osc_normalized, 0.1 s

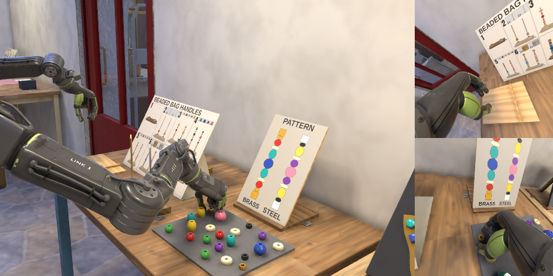R 615 -239 23, 20 23 -95, 74 -67 0, 16, tips 15 25 124, 15 68 126, 6 43 74, -10 41 66, -22 39 59. L 522 331 207, 1 0 -100, -99 -17 -1, 25, tips 15 -27 125, 23 -67 125, 6 -66 126, -10 -40 66, -21 -39 60. Base. Camera -145 -1018 547, 66 70 -27, 73 -69 2

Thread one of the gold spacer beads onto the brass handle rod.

[0.000, 0.000, 0.000, 0.000, 0.000, 0.000, 0.82, 0.000, 0.016, 0.000, 0.001, -0.020, 0.000, 0.000, 0.000, 0.000, 0.000, 0.000, 0.000, 0.000, 0.000, 0.000, 0.000, 0.000, 0.000, 0.000, 0.000, 0.000, 0.49, 0.000, 0.000, 0.000, 0.000, 0.000, 0.000, 0.000, 0.000, 0.000, 0.000, 0.000, 0.000, 0.000, 0.000, 0.000, 0.000, 0.000, 0.000]
